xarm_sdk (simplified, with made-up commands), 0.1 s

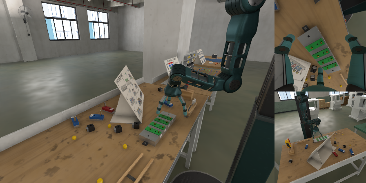R 296 100 100, 0 0 -100, -55 84 0, 148, tips 0 -84 152, 73 42 152, -73 42 152. Base. Camera 19 772 493, 57 -73 -38, -79 -61 1
arm.set_servo_cartesian([295.9, 99.5, 100.2, -180.0, 0.1, -146.9])
arm.set_gripper_position(850)
arm.move_thumb(0.0, -84.4, 152.4)
arm.move_index(72.6, 41.9, 152.3)
arm.move_middle(-72.8, 42.0, 152.4)
base.move(0.0, 0.0, 0.0)

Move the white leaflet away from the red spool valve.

arm.move_thumb(0.0, -84.3, 152.4)
arm.move_index(72.1, 41.8, 152.6)
arm.move_middle(-72.6, 41.8, 152.7)
base.move(4.5, 0.0, 1.2)
